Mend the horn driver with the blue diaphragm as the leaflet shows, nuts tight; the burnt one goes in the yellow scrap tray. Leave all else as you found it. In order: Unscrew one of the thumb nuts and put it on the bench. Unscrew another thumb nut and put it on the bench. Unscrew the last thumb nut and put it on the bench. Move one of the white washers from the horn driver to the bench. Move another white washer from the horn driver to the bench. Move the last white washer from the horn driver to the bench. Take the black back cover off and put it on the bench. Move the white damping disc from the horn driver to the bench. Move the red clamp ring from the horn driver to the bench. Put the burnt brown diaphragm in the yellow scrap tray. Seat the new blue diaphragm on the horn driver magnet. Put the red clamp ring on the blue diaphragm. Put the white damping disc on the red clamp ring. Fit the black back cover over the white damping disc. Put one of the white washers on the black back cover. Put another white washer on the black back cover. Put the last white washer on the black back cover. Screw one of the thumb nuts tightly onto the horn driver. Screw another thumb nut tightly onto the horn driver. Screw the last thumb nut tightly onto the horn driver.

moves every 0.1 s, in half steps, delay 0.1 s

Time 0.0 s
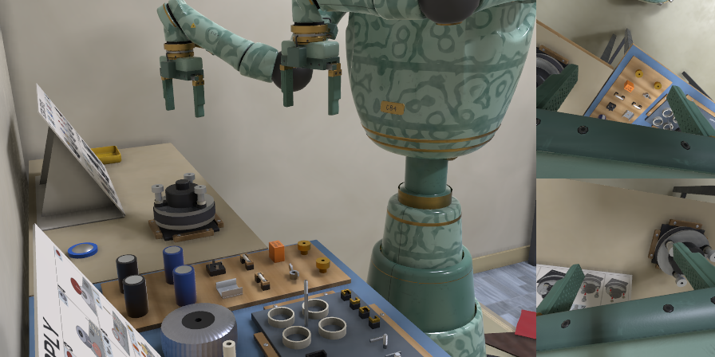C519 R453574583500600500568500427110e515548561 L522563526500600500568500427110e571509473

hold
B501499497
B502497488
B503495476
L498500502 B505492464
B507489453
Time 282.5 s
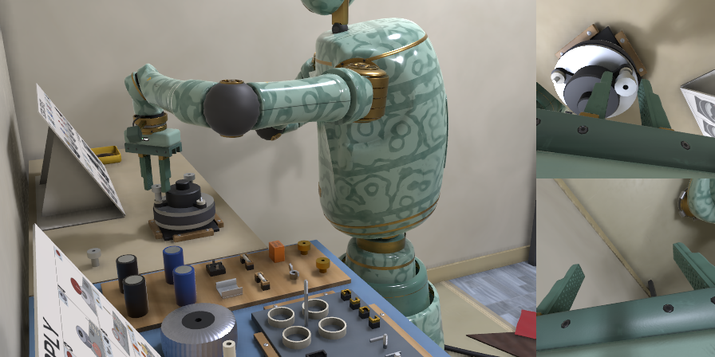C519 R564650722501600500500500400110e502609687 L442606537500600499402500521033e488549482

L502498498500382500500
L500498500500382500500
L500500502500384500500
L502500500500384500500
L502498498500384500500
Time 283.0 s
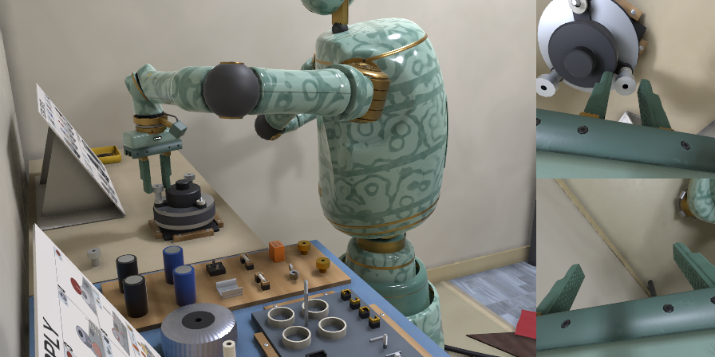C519 R564650722501600500500500400110e502609687 L442606537500600500435499424033e488542483

L502498500500384500500
L500498500500384500500
L500498500500390500500
L500498500500430500500
L502500500500474500500
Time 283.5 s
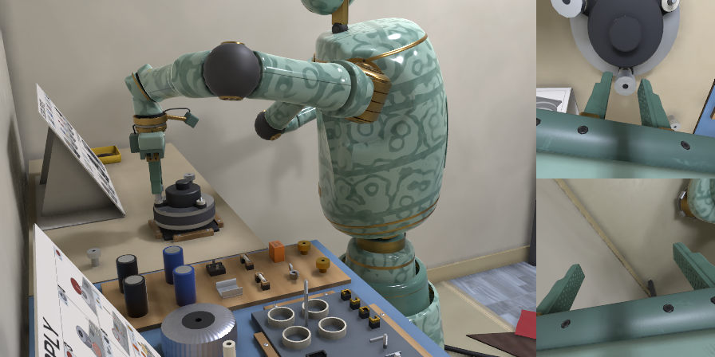C519 R564650722501600500500500400110e502609687 L442606537500600500530500405033e489536485

L502500500
hold
L500498500500502500467
hold
hold
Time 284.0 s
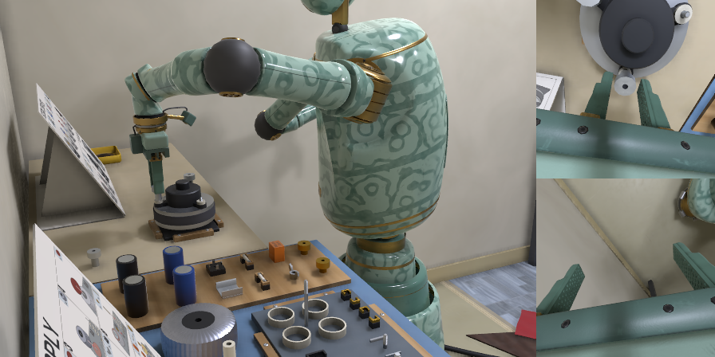C519 R564650722501600500500500400110e502609687 L442606537500600500534500406023e489536485

hold
L502500500500508500500
L502498500500548500500
L502498500500592500500
L502498500500614500500
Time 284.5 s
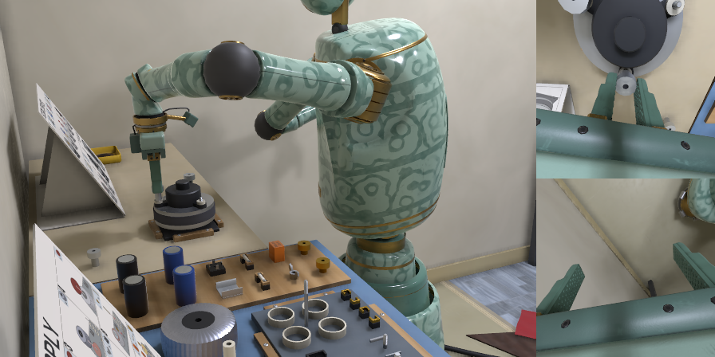C519 R564650722501600500500500400110e502609687 L442606537500600500501500400023e488538484

L502498500500618500500e498526494
L502498500500618500500
L502498500500618500500
L502498500500618500500
L502498500500618498500
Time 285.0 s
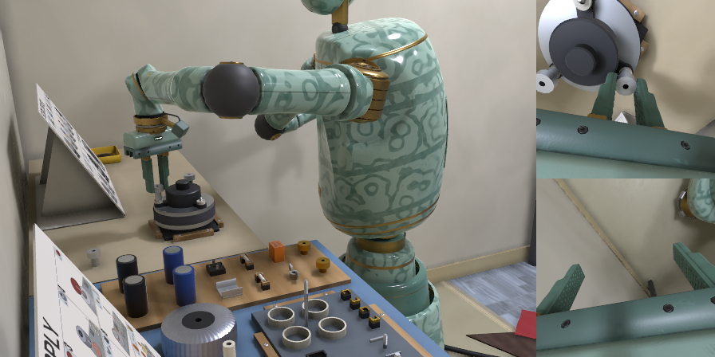C519 R564650722501600500500500400110e502609687 L442606537499600499418499443023e488544482

L502498500500618498500
L502498500500616500500
L502498500502618500500
L502498500500618498500
L502498500500618498500
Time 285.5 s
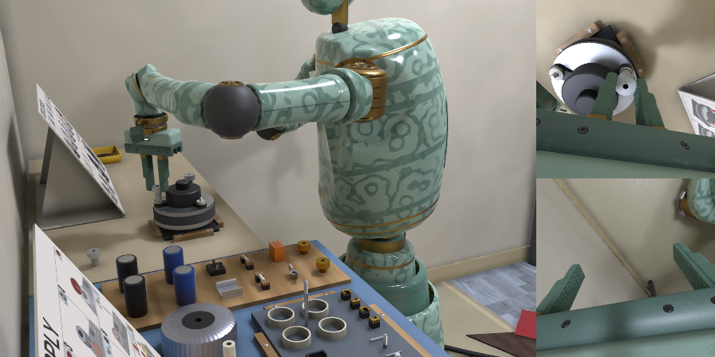C519 R564650722501600500500500400110e502609687 L442606537499600499417500555023e488554481

L502498500500618500500e500520500
L502498500500618500500
L502498500500618500500
L502498500500620498500
L502498500500620498500
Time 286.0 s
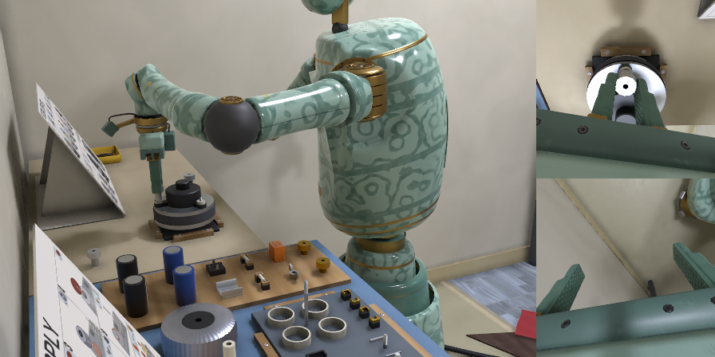C519 R564650722501600500500500400110e502609687 L442606537500600499509501600023e487560482

L502498500500620500500
L502498500502612500500
L502498500500574500500
L500498500500532500500
hold
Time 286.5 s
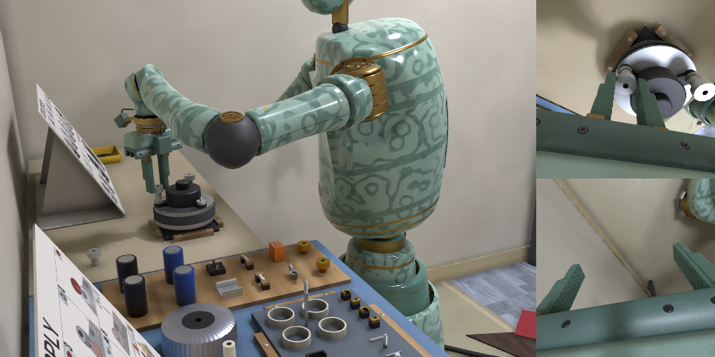C519 R564650722501600500500500400110e502609687 L442606537500600499574501567024e487565483

hold
L500498500500502500516
hold
hold
L502500500
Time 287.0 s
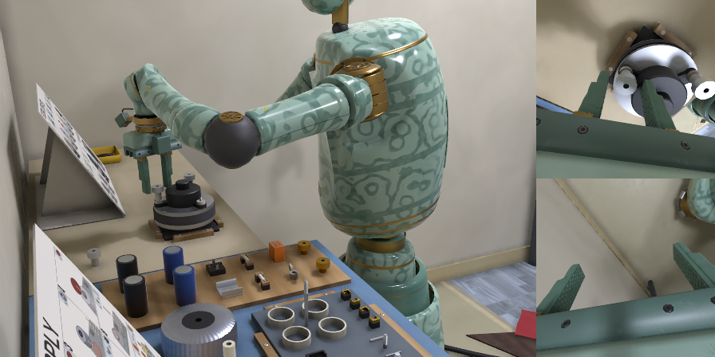C519 R564650722501600500500500400110e502609687 L442606537500600499575501567040e487565483

L502496500
L502478500
L500460496500492500500
L487458479500458500500
L474468459500418500500
L463482444500398500500
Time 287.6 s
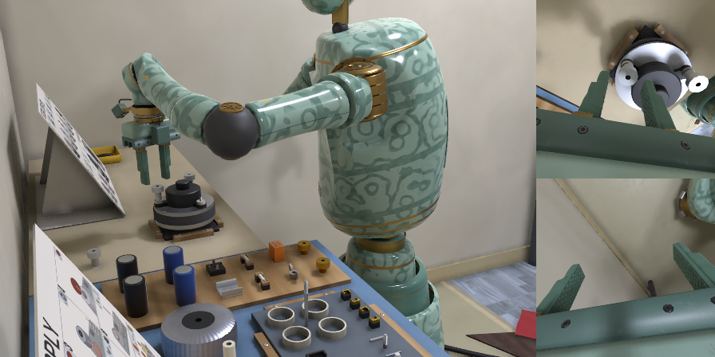C519 R564650722501600500500500400110e502609687 L440599534500600500560501580040e488558482

L461492438500394500500
L459500436500394502500
L459504436500394502500
L459508436500396500500
L461512436498396500500
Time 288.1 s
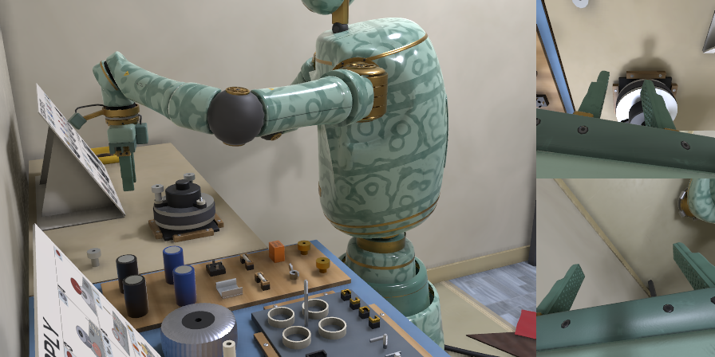C519 R564650722501600500500500400110e502609687 L429598518500600500467500594040e490554479

L461516438498394502500
L461522442498394502500
L466530447500396500500
L470538455500396500500
L478542465498394502500
